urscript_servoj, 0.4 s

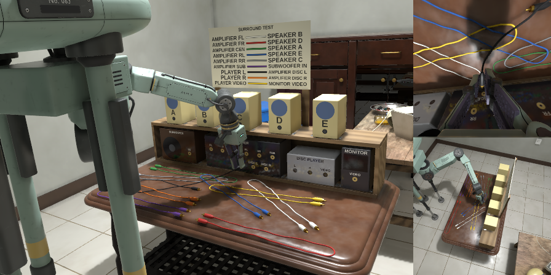R joints -40 107 108 101 -94 -59 -45, 788 -85 89, 23 -7 -97, 27 96 0, 10. Torso joints 387. Base. Camera -380 -588 562, 85 45 -28, 45 -89 -8
servoj([-0.6919, 1.8705, 1.8877, 1.7681, -1.6426, -1.0347, -0.7823])
rq_move(233)
set_torso([0.387])
set_base([0.000, 0.000, 0.0000])

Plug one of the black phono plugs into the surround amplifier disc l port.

servoj([-0.5657, 1.8168, 1.9607, 1.6252, -1.5955, -1.0227, -0.9544])
rq_move(254)
